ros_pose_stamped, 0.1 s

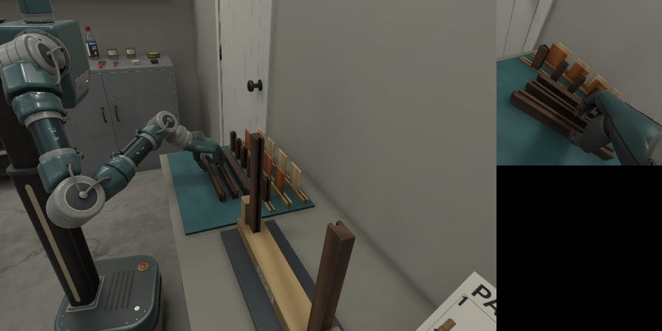R 472 -78 64, 20 3 -98, 97 14 21, 28, tips 15 25 124, 24 68 126, 6 68 125, -10 40 66, -21 39 59. Base. Camera 425 -944 571, 17 85 -51, 98 -19 1
pose: {position: {x: 0.4721, y: -0.0781, z: 0.0639}, orientation: {x: 0.651, y: 0.752, z: 0.079, w: 0.067}}
gripper: {position: 0.0283}
thumb: {thumb_x: 0.0146, thumb_y: 0.0251, thumb_z: 0.1242}
index: {index_x: 0.0236, index_y: 0.0685, index_z: 0.1256}
middle: {middle_x: 0.0063, middle_y: 0.0684, middle_z: 0.1252}
ring: {ring_x: -0.0098, ring_y: 0.0401, ring_z: 0.0658}
little: {little_x: -0.0215, little_y: 0.0392, little_z: 0.0594}
base: {forward: 0.0000, left: 0.0000, turn_left: 0.000}

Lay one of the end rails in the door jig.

pose: {position: {x: 0.4716, y: -0.0776, z: 0.0474}, orientation: {x: 0.651, y: 0.752, z: 0.079, w: 0.067}}
gripper: {position: 0.0285}
thumb: {thumb_x: 0.0146, thumb_y: 0.0248, thumb_z: 0.1243}
index: {index_x: 0.0237, index_y: 0.0686, index_z: 0.1256}
ring: {ring_x: -0.0098, ring_y: 0.0401, ring_z: 0.0659}
little: {little_x: -0.0212, little_y: 0.0392, little_z: 0.0594}
base: {forward: 0.0000, left: -0.0001, turn_left: 0.000}
